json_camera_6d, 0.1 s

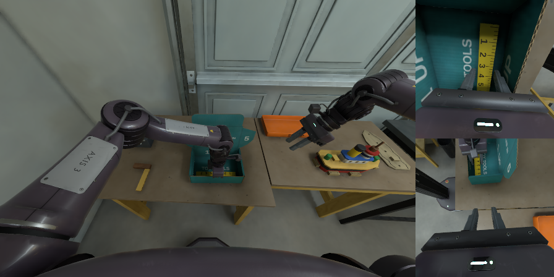R 337 21 557, -50 56 66, 0 -76 65, 30. L 44 180 697, 0 65 76, -1 76 -65, 42. Base. Head 0 49. Camera 661, 0 -66 -76
{"right": {"position": [0.337, 0.021, 0.557], "rotation": [-0.867, -0.329, -0.375, 0.005, -0.757, 0.654], "gripper": 0.030}, "left": {"position": [0.044, 0.180, 0.697], "rotation": [1.000, 0.012, -0.005, -0.012, 0.756, -0.654], "gripper": 0.042}, "base": [0.000, 0.000, 0.000], "head": [-0.001, 0.851]}

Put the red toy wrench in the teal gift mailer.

{"right": {"position": [0.337, 0.021, 0.557], "rotation": [-0.867, -0.329, -0.374, 0.005, -0.757, 0.653], "gripper": 0.030}, "left": {"position": [0.044, 0.171, 0.687], "rotation": [1.000, 0.012, -0.005, -0.012, 0.756, -0.654], "gripper": 0.042}, "base": [0.000, 0.000, 0.000], "head": [0.000, 0.849]}
